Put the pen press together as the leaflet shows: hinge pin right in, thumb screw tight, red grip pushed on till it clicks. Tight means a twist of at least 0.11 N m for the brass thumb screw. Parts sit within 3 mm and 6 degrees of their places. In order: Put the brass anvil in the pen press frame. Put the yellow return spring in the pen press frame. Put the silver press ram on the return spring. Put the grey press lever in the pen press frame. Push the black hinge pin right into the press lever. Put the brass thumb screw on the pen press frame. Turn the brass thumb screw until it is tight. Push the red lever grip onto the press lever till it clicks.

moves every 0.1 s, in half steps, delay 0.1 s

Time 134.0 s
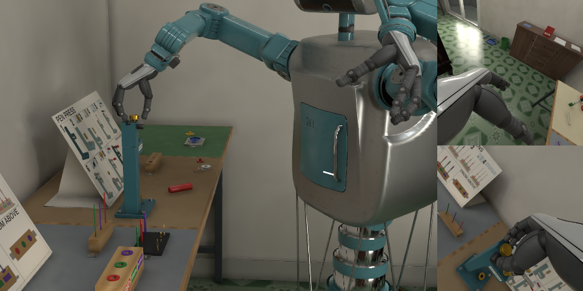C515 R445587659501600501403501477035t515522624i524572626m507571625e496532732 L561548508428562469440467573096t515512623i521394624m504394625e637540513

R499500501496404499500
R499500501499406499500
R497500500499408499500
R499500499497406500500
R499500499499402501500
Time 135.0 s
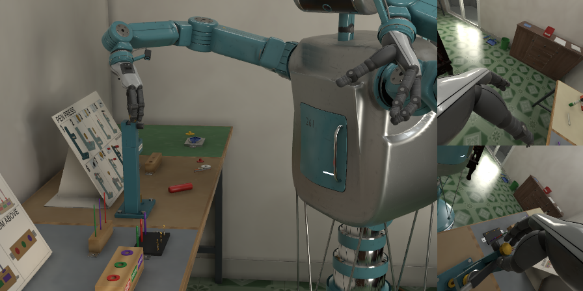C515 R444587659500600500543500410035t515522624i524572626m507572625e487540721 L561548508428562468440467573096t515512623i521394624m504394625e637540513

R500500500500390500500
R500500500503416500500e481494406
R501500499503458500500
hold
hold
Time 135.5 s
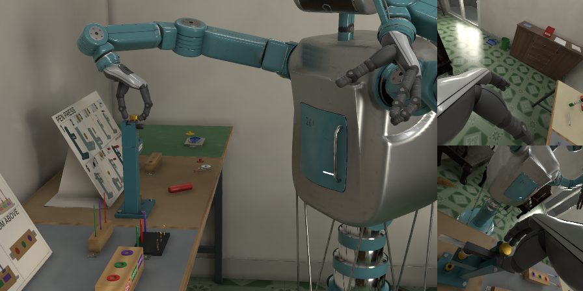C515 R444587659501600499593499464035t515522624i524572626m507572625e480540699 L561548508428562468439467573096t515512623i521394624m504394625e637540513

hold
Rt500504500i500495499m500497500
Rt500505500i500493499m500495500
Rt500505500
Rt500505500i500496500m500495500
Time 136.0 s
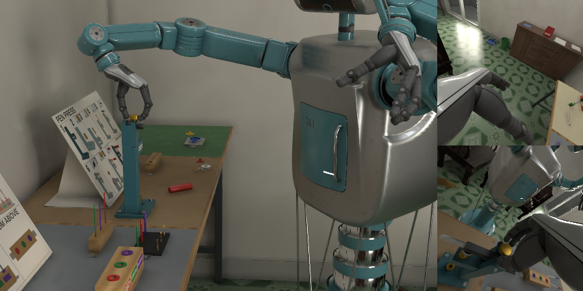C515 R444587659501600500594499465029t515525624i524568625m507569625e480540698 L561548508428562468440467573096t515512623i521394624m504394625e637540513

Rt500504500i500496500m500495500
Rt500504500i500496500m500495500
Rt500499500i500498500m500495500
Rt500502500i499500500m500499500
Rt501512497i499495499m500496498
Rt502522493i498491497m499492496
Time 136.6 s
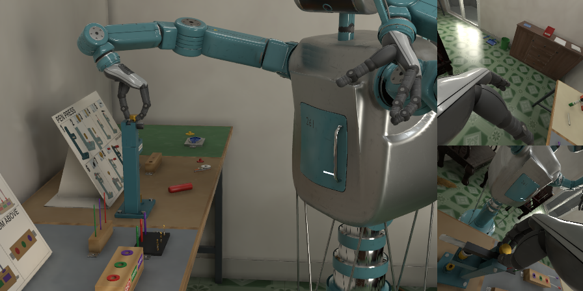C515 R444587659501600500594499465020t515528625i524563625m507563626e480540698 L561548508428562468440467573096t515512623i521394624m504394625e637540513

R499500501500510500500t502519493
R499500501501550501500t502519494i498490497m499491496
R500500500501590501500
R501500501500610500500
R499500501499614499500t502521493i498488496m500490496
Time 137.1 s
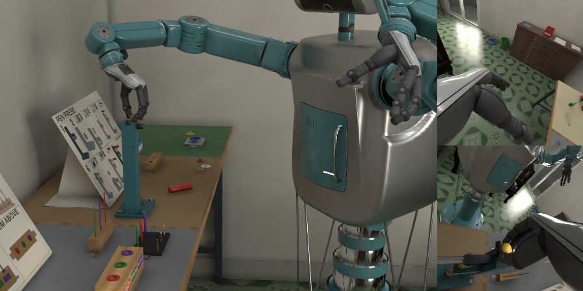C515 R444587659500600501571501430017t515531624i524563625m506562625e482539708 L561548508428562468440467573096t515512623i521394624m504394625e637540513

R499500501500614500500t503524492i498487496m500489496
R500500500499614501500t503526490i498486495m500488495
R500500500499608501500
R500500500499602501500e546478550
R500500500499594501500
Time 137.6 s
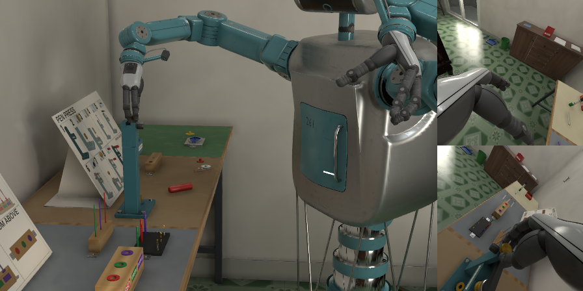C515 R444587659500600501480501402016t515531624i524562625m506562625e495536732 L561548508428562468440467573096t515512623i521394624m504394625e637540513

R500500500497588500500
R500500500499586499500
R499500499500586500500
R499500499500584500500
R499500499500588500500
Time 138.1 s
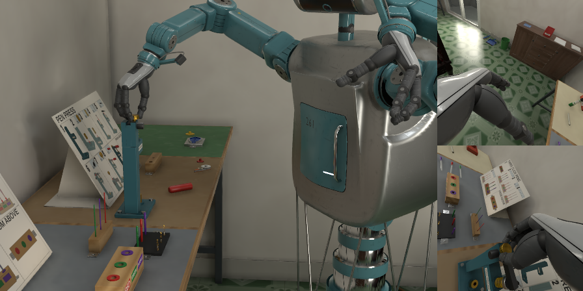C515 R444587659500600500417500445016t515531624i524562625m506562625e501526735 L561548508428562468440467573096t515512623i521394624m504394625e637540513

R499500499500598500500
R499500499500608500500
R497500500500612500500e462480411
R497500500500614500500e446522423
R497500500500616500500e440544426
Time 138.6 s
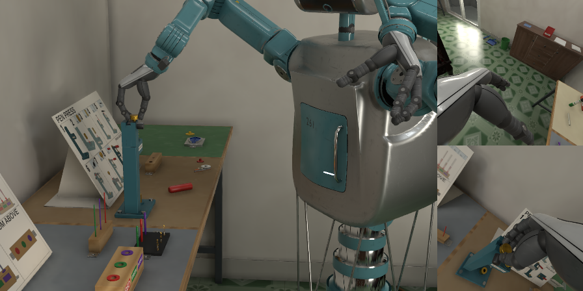C515 R444587659500600500405500531016t514531624i524562625m506561625e497514717 L561548508428562468439467573096t515512623i521394624m504394625e637540513

R497500500501616499500e450538419
R497500500501614499500
R500500500501598499500e469534433
R500500500501556499500
R499500501501520499500
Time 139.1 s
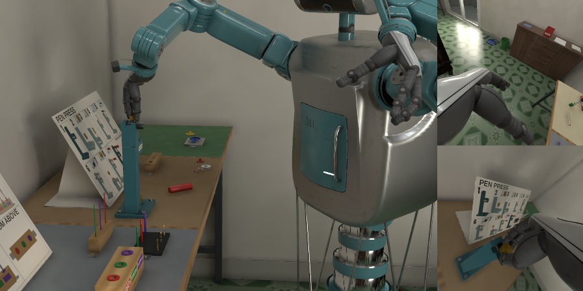C515 R444587659500600500468500595016t513530624i524561625m506561625e486522698 L561548508428562468439467573096t515512623i521394624m504394625e637540513

R500500500500504500500
Rt506527490i498489496
hold
Rt505523492i498490497m499490496
R499500501499496499500t502510498i499496499m500496499
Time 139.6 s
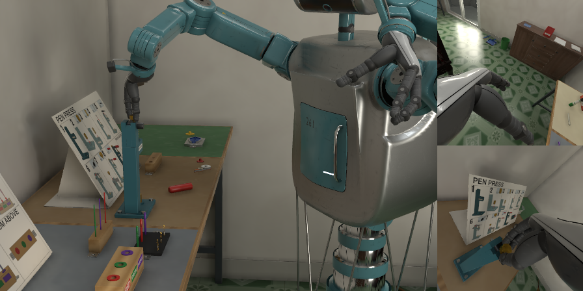C515 R444587659500600500472500596016t514530624i524561625m506561625e485524697 L561548508428562468440467573096t515512623i521394624m504394625e637540513

R499500501499492499500t499500500i500500499m500501500
R499500501499484499500t499499500i500501500
R499502499500476500500t499499500i500502500m500502500
R500502500500448500500t500499499i500502500m500502500
R500500500499414499500t500496499i500504500m500505500e516500569
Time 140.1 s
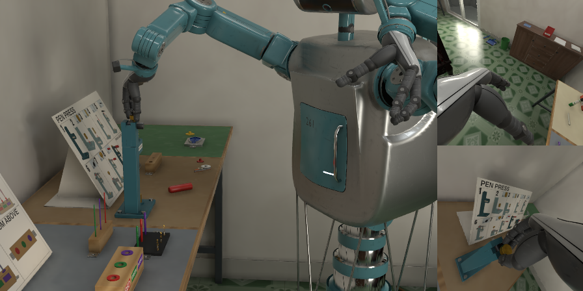C515 R444587659499600500458500591021t513527625i524563625m506564625e485523699 L561548508428562468440467573096t515512623i521394624m504394625e637540513

R501500501500394497500t501493499i500507500m500508499
R501500501500392500500m500507500
R500500500500392500500t501497500i500504500m500504500
R500500500499390499500t501500500i500502500e534544599
R500500500499390499500
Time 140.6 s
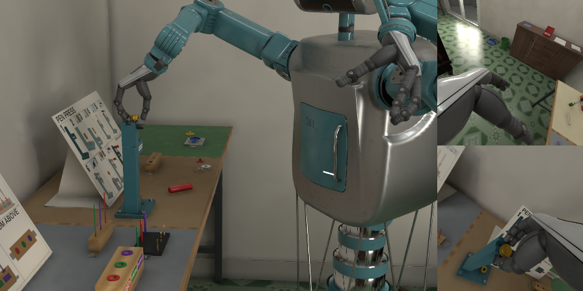C515 R444587659501600501402500520035t514521624i524570625m506572625e491525720 L561548508428562469440467573096t515512623i521394624m504394625e637540513

R501500501497392500500
R500500500497398500500
R499500501497404500500
R499500501499408499500e505532518
R499500501499410499500
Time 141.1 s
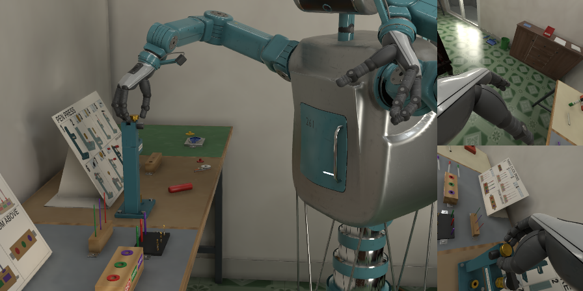C515 R444587659500600500425500434035t515522624i524571625m506572625e499536737 L561548508428562468440467573096t515512623i521394624m504394625e637540513

R497500500500408500500
R497500500499404501500
R500502500500402500500
R500500500500398500500
R500500497500392500500
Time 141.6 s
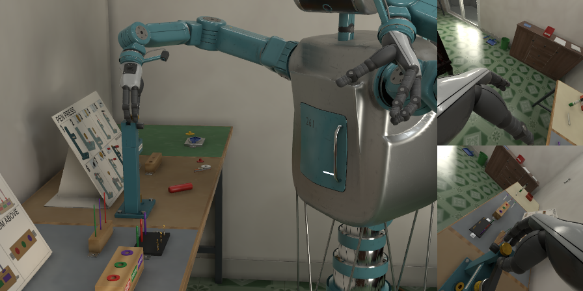C515 R444587660500600501499501400035t515522624i524571625m506572625e494540733 L561548508428562468440467573096t515512623i521394624m504394625e637540513

R500500497500390500500
R501500499500390500500
R500500500500390500500
R500502500501392499500e470494380
R501500499503424500500
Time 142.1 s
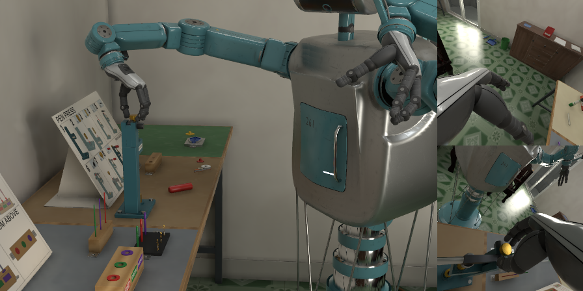C515 R444587659500600499582499443035t515522624i524571625m506572625e482541709 L561548508428562468439467573096t515512623i521394624m504394625e637540513

R501498499503466500500
hold
hold
R499500501501500501500
R500500500t500504500i500497500m500496500
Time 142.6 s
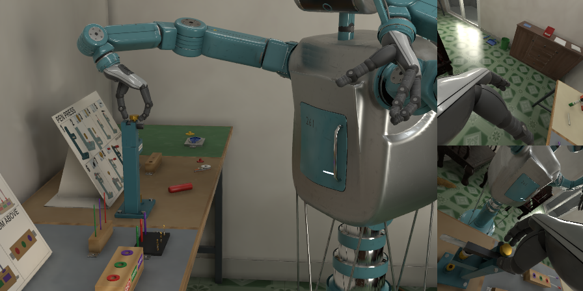C515 R444587659501600500594499465035t515522624i524571625m506572625e480540698 L561548508428562468440467573096t515512623i521394624m504394625e637540513

Ri500496500m500495500
Ri500496500
Rt500503500i500496500m500495500
Ri500496500m500495500
Rt500503500i500496500m500495500
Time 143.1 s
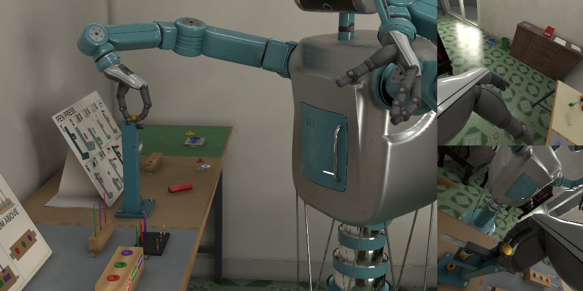C515 R444587659500600500594500465025t515526624i524566625m506565625e480540698 L561548508428562468440467573096t515512623i521394624m504394625e637540513

Ri500496500m500495500
Rt500503501i500496500m500501500
Rt500499500i499500500m500499499
Rt501507498i499497499m500495498
Rt502515495i499493497m500490496
Rt502517495i499491497
R500500500500516500500m499490496
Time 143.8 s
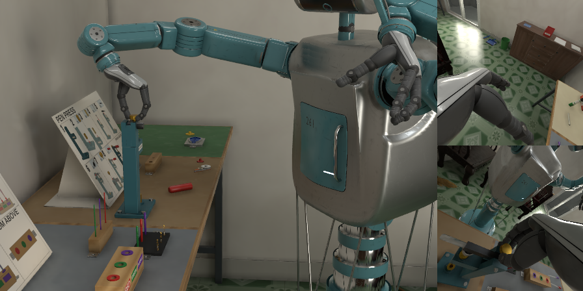C515 R444587659500600500594500465018t515530624i524562625m507562625e480540698 L561548508428562468440467573096t515512623i521394624m504394625e637540513

R499500501500554500500
R499500501500586500500
R499500501500600500500t501517495i498491497
R499500501500604500500t501519494i498490497m500489496
R499500501500604500500t502521493i498489497m500488495
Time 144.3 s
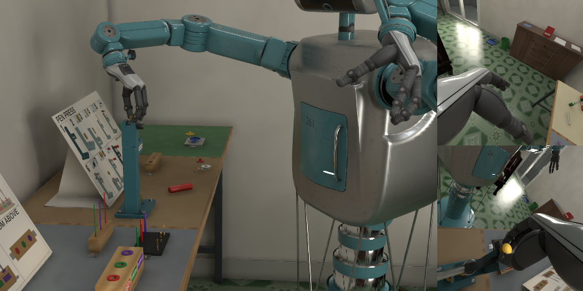C515 R444587659500600501557500418017t515530624i524562625m506562625e484538713 L561548508428562468440467573096t515512623i521394624m504394625e637540513

R499500501499604501500t502522492i498488496m500487495
R499500501499604501500
R499500501499602501500
R500500500499594501500
R500500500500588500500e532462518
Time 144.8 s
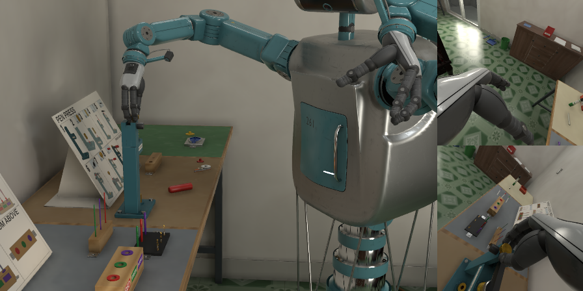C515 R444587659500600501470501405017t515530624i524562625m507561625e496535734 L561548508428562468440467573096t515512623i521394624m504394625e637540513

R499500501500584500500
R500500500500584500500
R500500500500586500500e506450476
R500500500500590500500
R500500500500594500500
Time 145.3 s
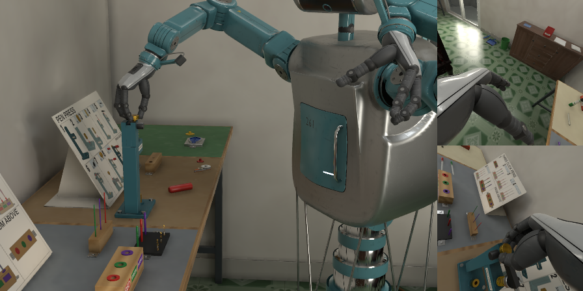C515 R444587659500600501412501452017t515530624i524561625m507561625e501524734 L561548508428562468440467573096t515512623i521394624m504394625e637540513

R500500500500598500500
R500500500499590501500e477468427
R500500500499554501500
R499500501500520500500
Ri498490496m499487494
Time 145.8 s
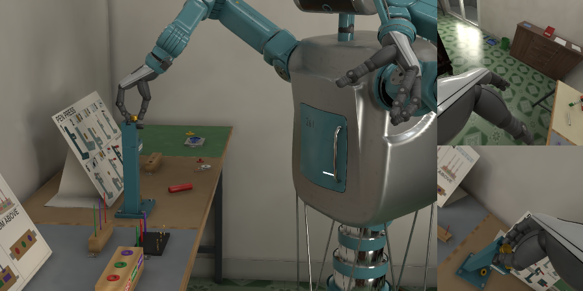C515 R444587659500600500401500516017t515530624i524561625m507561625e498514719 L561548508428562468440467573096t515512623i521394624m504394625e637540513

R500500500500500500500t501516495i499493498m499490496
Rt501517494i499492497m499490495
Rt501514496i499494498m499492496
R500500500500498500500t500507498i499497499m500496498
R500500500500494500500t500501500i499500500m501500500
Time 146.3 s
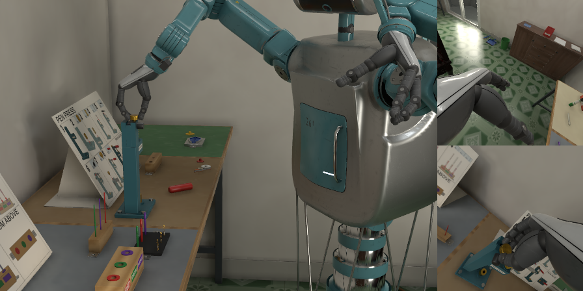C515 R444587659500600500401500516017t515529624i524561625m506561625e498514718 L561548508428562468440467573096t515512623i521394624m504394625e637540513

R500500500500484500500t500499500i500501500m501501500
R500500500499476499500t500499500i500502500m500502500
R500500500499456499500t500498500i500502500m500502500
R500500500500432500500t500497500i500504500m500504500
R500500500500416500500t500494500i500507500m500509500
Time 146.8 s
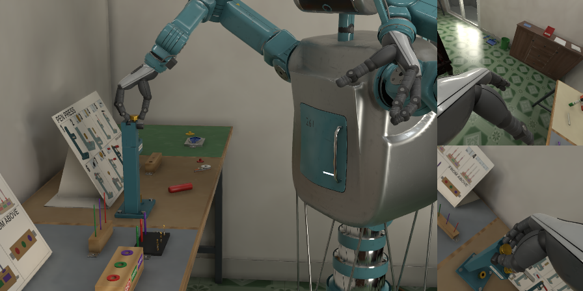C515 R444587659501600500400501491023t515527624i524564625m507564625e499516724 L561548508428562468440467573096t515512623i521394624m504394625e637540513

R500500500500414500500t500496500m500507500
R497500500499438501500
R497500500499470501500
R500500500
hold
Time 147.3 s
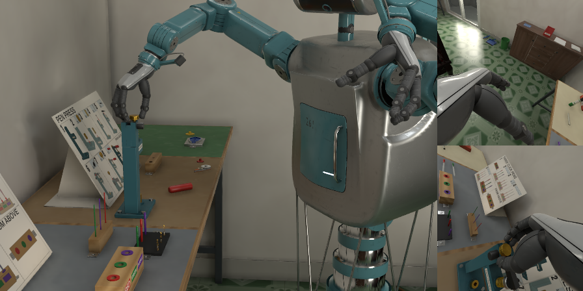C515 R444587659500600500418500443034t515522624i524571625m507572625e501525734 L561548508428562468440467573096t515512623i521394624m504394625e637540513

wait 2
Rm500499500
Rt500504500i500496500m500495500
hold
Rt500504500i500496500m500495500
Rt500503500i500496500m500495500
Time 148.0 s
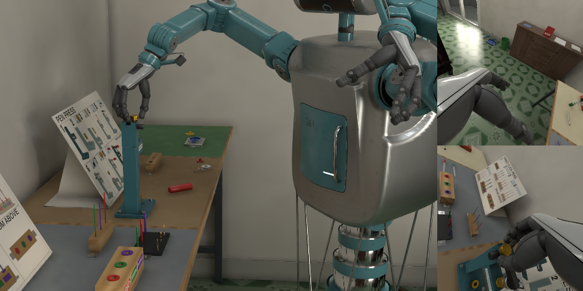C515 R444587659500600500418500443027t515526624i524568625m507567625e501525734 L561548508428562468440467573096t515512623i521394624m504394625e637540513

Rt500503500i500496500m500495500
Rt500503500i500496500m500494500
Rt500499500i500496500m500494500
Ri500496500m500499499
Rt500502500i499500500m499497499
Rt501516496i499495498m499492496
Rt502524492i498490496m499488494
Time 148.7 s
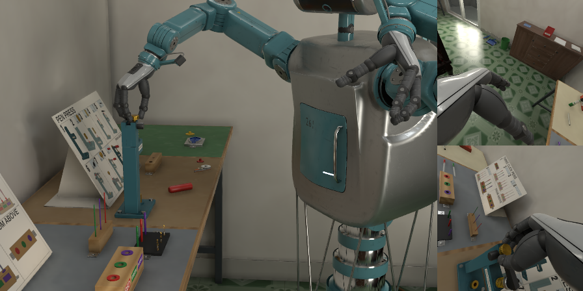C515 R444587659500600500418500443020t515527624i524562625m506561626e501525734 L561548508428562468440467573096t515512623i521394624m504394625e637540513

R500500500500502500500t502522493
R500500500500520500500t502521493i498489497m499488495
R500500500500544500500
R500500500500560500500e492470468
R500500500500564500500
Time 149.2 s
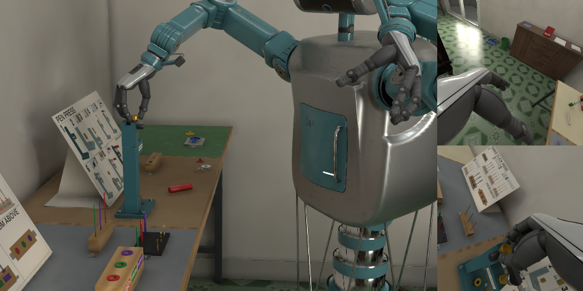C515 R444587659500600500408500461016t515529624i524561625m506560625e501523732 L561548508428562468440467573096t515512623i521394624m504394625e637540513

R500500500500566500500t502522493
R500500500500568500500
R500500500501568499500e482474440
R500500500501568499500i498490496e472498447
R500500500500566500500t506525491i498489496m500486494e464520456
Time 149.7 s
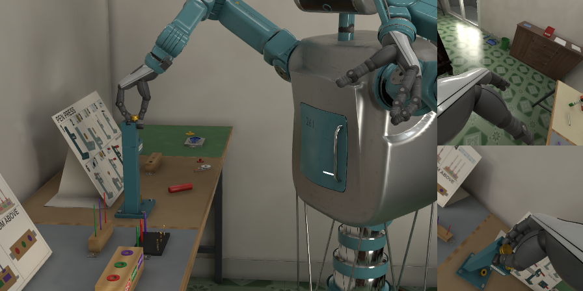C515 R444587659501600500402501519016t512530624i524560625m505560625e498515719 L561548508428562468439467573096t515512623i521394624m504394625e637540513

R500500500500566500500t508528489i498488495m500484492e463530460
R501500501500568500500t510530488i498487495e466528455
R501500501500568500500i497488495m499483491
R501500501500548500500t511530488e484506461
R501500501501522499500t513530488
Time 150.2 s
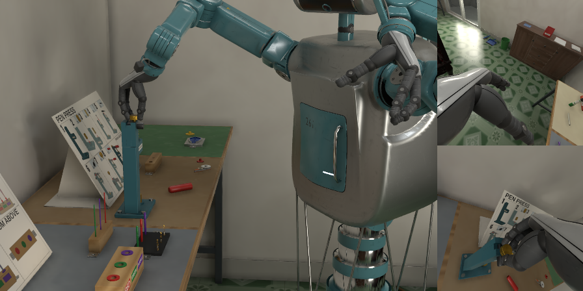C515 R444587659500600499429500570015t508531623i525559624m506561626e489520708 L561548508428562468439467573096t515512623i521394624m504394625e637540513

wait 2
Rt514526491m500484493
Rt506512497i499495498m500493497
Rt499500500i500501500m499500500
Rt500499500m499501500
Rt500499500i500501500m500502500
